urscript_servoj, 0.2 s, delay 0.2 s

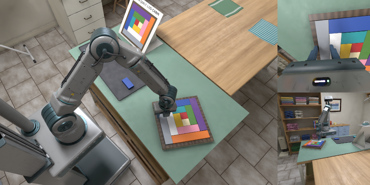R joints 8 40 -35 110 34 41 63, 453 -280 52, 0 -1 -100, 80 -60 1, 41. Torso joints 555. Base. Camera 64 -461 973, 38 35 -86, 69 -73 1
servoj([0.1476, 0.6897, -0.6112, 1.9181, 0.5878, 0.7117, 1.1060])
rq_move(160)
set_torso([0.555])
set_base([0.000, 0.000, 0.0000])

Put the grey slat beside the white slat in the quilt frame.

servoj([0.0448, 0.5217, -0.7269, 1.9410, 0.4586, 0.8394, 1.1972])
rq_move(67)
set_base([0.000, 0.000, 0.0001])
